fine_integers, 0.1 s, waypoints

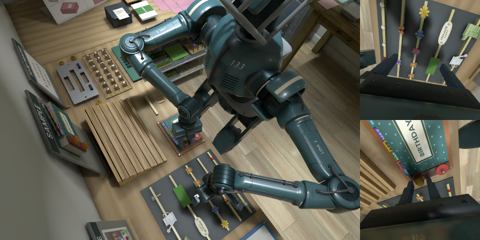R 308 99 59, 5 19 -98, -98 21 -1, 33. L 369 321 112, 0 0 -100, 100 -1 0, 110. Base. Camera 609 367 936, -33 -37 -87, -83 55 9
30818,9878,5917,-18651,23160,1799,3298,36930,32149,11166,22365,22035,35,11000,0,0,0

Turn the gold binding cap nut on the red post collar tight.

30907,9841,5723,-19176,23790,794,3298,36928,32156,11151,22229,22147,200,11000,-35,-17,3
